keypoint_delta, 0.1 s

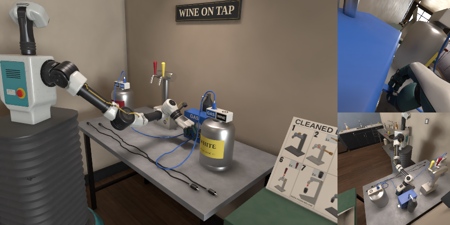R 140 574 1265, 30 95 -8, 61 -25 -75, 10, tips 16 36 123, 24 62 125, 6 59 124, -11 43 56, -22 41 51. Base. Camera 1363, 0 32 95, 100 -1 0

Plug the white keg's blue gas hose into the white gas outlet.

R503500502508498493495503509t501511496i499494498m500496498r500500500l500500500 B500500500
